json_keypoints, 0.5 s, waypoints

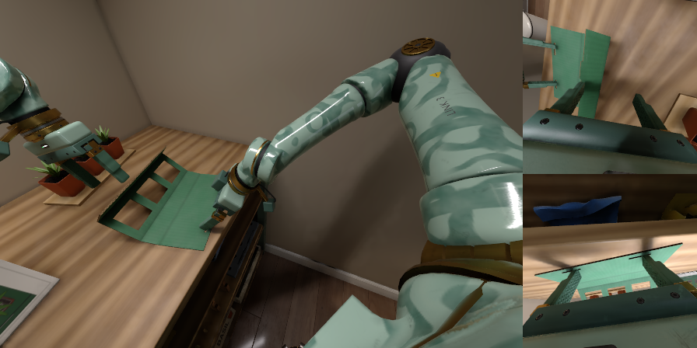R 501 -99 16, 42 48 -77, -75 66 0, 110. L 627 87 109, -20 -23 -95, 63 72 -31, 87. Base. Camera 197 -46 382, 62 -41 -67, -56 -83 0
{"right": {"points": [450.1, -157.4, 107.9, 549.6, -141.9, 15.9, 451.8, -56.6, 16.0]}, "left": {"points": [651.5, 114.8, 222.9, 660.6, 124.9, 92.2, 593.6, 48.3, 125.5]}, "base": [0.0, 0.0, 0.000]}

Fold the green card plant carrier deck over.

{"right": {"points": [451.9, -154.9, 100.3, 551.7, -141.5, 8.2, 454.3, -55.4, 6.9]}, "left": {"points": [652.9, 114.1, 221.3, 634.9, 93.5, 104.1, 622.2, 79.0, 110.3]}}
